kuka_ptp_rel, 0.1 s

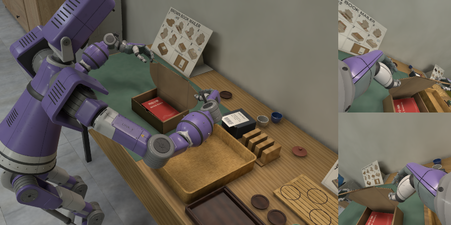R joints 75 55 -46 82 124 -39 11, 614 -188 1017, 0 92 -40, 100 3 6, 27, tips 15 26 124, 21 67 126, 4 68 125, -12 68 122. L joints 53 28 8 90 81 -69 27, 592 212 1010, 7 -94 -34, -100 -8 0, 26, tips 15 -26 125, 21 -67 126, 4 -67 125, -12 -68 122. Torso joints 421. Base. Camera -261 -1156 1894, 47 64 -60, 82 -57 4

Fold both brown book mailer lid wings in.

R: PTP_REL {A1 0.26, A2 -0.12, A3 -0.16, A4 -0.41, A5 0.06, A6 -0.45, A7 0.47}
R: GRIP(27.1)
L: PTP_REL {A1 -0.08, A2 0.02, A3 0.05, A4 0.15, A5 0.01, A6 -0.01, A7 0.06}
L: GRIP(26.3)
